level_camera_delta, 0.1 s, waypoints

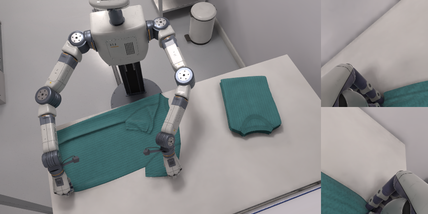R -504 1316 224, 0 100 -2, 22 -2 -97, 0, tips 15 37 125, 21 52 126, 3 51 126, -13 47 122, -28 49 109. L 0 1316 304, 0 100 -2, -32 2 95, 0, tips 14 -39 126, 21 -51 126, 4 -51 125, -13 -47 122, -27 -49 110. Base. Camera 1333, -3 89 46, 100 4 0

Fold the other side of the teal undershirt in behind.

R499507500501500500500t506543477i497475488m501490494l500500500 L501506499501500500500t507455476i497524488m501511494r500500500l500500500 B500500500
